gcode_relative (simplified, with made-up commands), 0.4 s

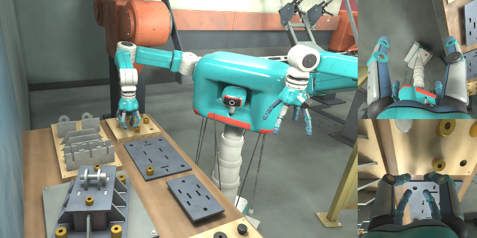R 454 -333 61, 0 0 -100, -22 98 0, 39, tips 0 -26 123, 26 0 123, 0 26 123, -27 0 123. L 421 287 241, 0 0 -100, 98 -22 0, 126, tips 0 73 123, 73 0 123, 0 -73 123, -73 0 123. Base. Camera 1304 376 616, -79 -43 -43, -51 86 7

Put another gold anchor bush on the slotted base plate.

T1 G91 G1 X-2.1 Y0.0 Z1.0
T2 G91 G1 X-2.5 Y0.0 Z0.9
M100 (base) -51.2 0.2 -0.1
